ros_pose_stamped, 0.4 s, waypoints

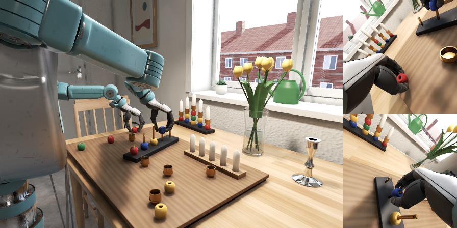R 549 38 98, 0 0 -100, 87 -50 0, 24, tips 15 26 124, 24 65 125, 6 66 125. L 541 274 42, 0 0 -100, -94 34 0, 27, tips 15 -26 124, 24 -68 125, 7 -69 125. Base. Camera 19 -706 374, 60 77 -23, 79 -62 0
right_pose: {position: {x: 0.5490, y: 0.0378, z: 0.0984}, orientation: {x: -0.865, y: -0.502, z: -0.001, w: 0.001}}
right_gripper: {position: 0.0239}
right_thumb: {thumb_x: 0.0151, thumb_y: 0.0264, thumb_z: 0.1241}
right_index: {index_x: 0.0242, index_y: 0.0648, index_z: 0.1254}
right_middle: {middle_x: 0.0062, middle_y: 0.0657, middle_z: 0.1253}
left_pose: {position: {x: 0.5414, y: 0.2735, z: 0.0422}, orientation: {x: -0.574, y: 0.819, z: -0.003, w: 0.000}}
left_gripper: {position: 0.0274}
left_thumb: {thumb_x: 0.0152, thumb_y: -0.0264, thumb_z: 0.1239}
left_index: {index_x: 0.0237, index_y: -0.0682, index_z: 0.1252}
left_middle: {middle_x: 0.0065, middle_y: -0.0694, middle_z: 0.1249}
base: {forward: 0.0000, left: 0.0000, turn_left: 0.000}

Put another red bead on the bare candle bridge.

right_pose: {position: {x: 0.5487, y: 0.0380, z: 0.0619}, orientation: {x: -0.864, y: -0.503, z: -0.002, w: 0.001}}
right_gripper: {position: 0.0090}
right_thumb: {thumb_x: 0.0152, thumb_y: 0.0307, thumb_z: 0.1231}
right_index: {index_x: 0.0236, index_y: 0.0634, index_z: 0.1244}
right_middle: {middle_x: 0.0061, middle_y: 0.0634, middle_z: 0.1244}
left_pose: {position: {x: 0.5416, y: 0.2733, z: 0.0461}, orientation: {x: -0.574, y: 0.819, z: -0.003, w: 0.001}}
left_gripper: {position: 0.0053}
left_thumb: {thumb_x: 0.0189, thumb_y: -0.0609, thumb_z: 0.1102}
left_index: {index_x: 0.0216, index_y: -0.0488, index_z: 0.1195}
left_middle: {middle_x: 0.0055, middle_y: -0.0510, middle_z: 0.1181}
base: {forward: -0.0001, left: 0.0000, turn_left: 0.000}
